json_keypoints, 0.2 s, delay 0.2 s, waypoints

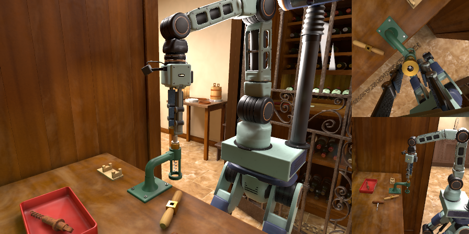R 392 -86 169, 1 0 -100, -41 -91 0, 38. Base. Camera 821 349 338, -69 -69 -23, -71 71 0
{"arm": {"points": [390.9, -85.8, 289.4, 403.6, -59.2, 169.5, 379.6, -112.3, 169.3]}, "base": [0.0, 0.0, 0.000]}

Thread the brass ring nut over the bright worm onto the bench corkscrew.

{"arm": {"points": [391.2, -85.9, 255.5, 402.1, -63.7, 135.5, 382.0, -108.0, 135.4]}, "base": [0.2, 0.3, 0.000]}
